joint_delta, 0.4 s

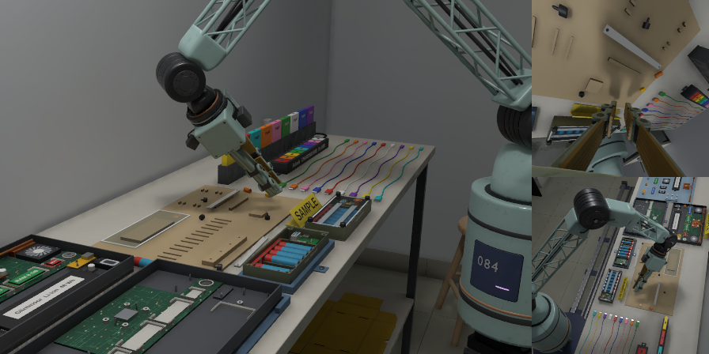R joints 28 44 97 -15 78 22, 524 -361 889, -66 7 -75, -52 -76 39, 21. Torso joints 15. Base. Camera 1403 696 1299, -61 -74 -28, -78 63 2

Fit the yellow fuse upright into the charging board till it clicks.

R527569434440619199500 B500500500
